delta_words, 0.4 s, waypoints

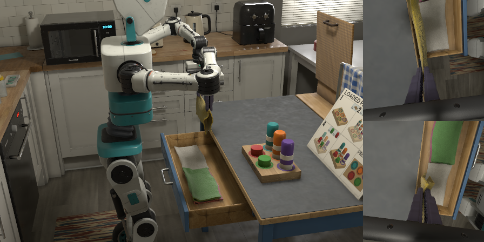R 104 772 1804, 1 100 4, -98 1 -17, 5. L 69 773 1994, 0 100 0, -98 0 -18, 5. Base. Camera 1776, -1 42 91, 100 3 0

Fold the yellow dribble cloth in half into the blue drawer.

R right 2 down 53 near 25 tipnear 2 open 1 L right 1 down 52 near 25 tipaway 0 open 1 B500500500
